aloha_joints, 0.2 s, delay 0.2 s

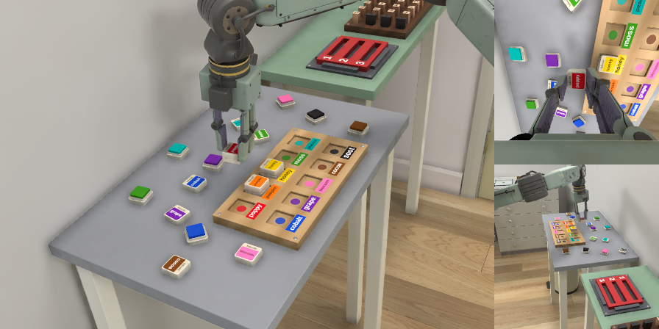R joints 66 111 -89 99 -76 88 139, 732 -149 80, 7 -9 -99, -96 27 -9, 32. Torso joints 578. Camera 540 672 624, 17 -80 -57, -99 -15 -8
[1.154, 1.932, -1.551, 1.729, -1.326, 1.528, 2.419, 0.27, 0.578]

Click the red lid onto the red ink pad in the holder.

[1.062, 1.905, -1.494, 1.851, -1.336, 1.575, 2.723, 0.19, 0.579]
